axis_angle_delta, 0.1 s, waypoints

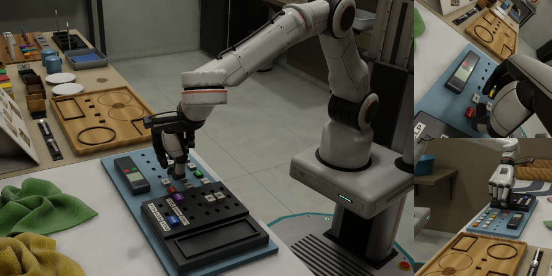R 656 -90 62, 0 1 -100, -21 -98 -1, 10, tips 25 44 154, 25 90 157, 9 62 104, -14 58 91, -31 56 81. Camera 1193 679 655, -57 -67 -47, -77 64 2

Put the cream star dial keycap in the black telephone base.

position: 0.1 -1.5 -2.7; rotation: -0.68 0.09 -0.73 0.8; gripper: 1.0; thumb: 0.0 -0.1 0.0; index: 0.0 -0.1 0.0; middle: 0.0 0.0 0.0; ring: 0.0 0.0 0.2; little: 0.1 0.0 0.3
